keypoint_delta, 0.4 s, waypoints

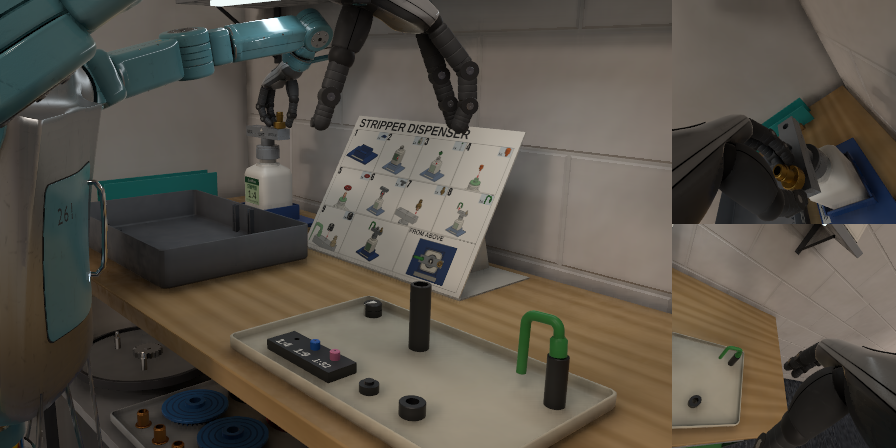R 46 47 596, 0 100 0, 100 0 10, 96, tips 15 -12 123, 21 106 124, 4 106 125. L -126 135 1557, 0 100 0, 82 0 -57, 34, tips 15 -22 124, 24 -71 125, 7 -71 125. Base. Camera 381, 0 23 97, 100 -1 0

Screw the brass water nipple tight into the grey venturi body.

R500500500 L500501500489500507511500493t500495500i500507500m500508500
